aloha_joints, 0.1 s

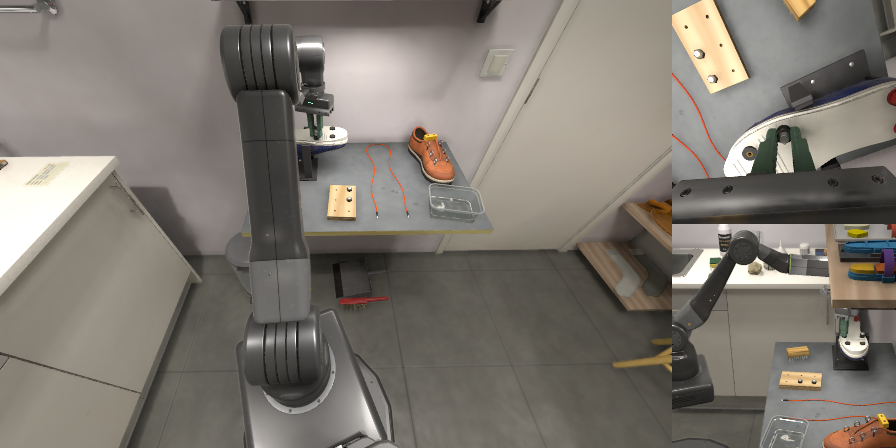R joints 17 48 47 0 85 -157, 653 -250 172, 0 0 -100, 64 77 0, 15. Torso joints 409. Camera -95 -29 608, 61 -24 -75, -36 -93 0
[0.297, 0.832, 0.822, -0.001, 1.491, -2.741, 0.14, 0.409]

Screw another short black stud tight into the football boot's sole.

[0.298, 0.833, 0.818, -0.001, 1.493, -2.723, 0.00, 0.409]
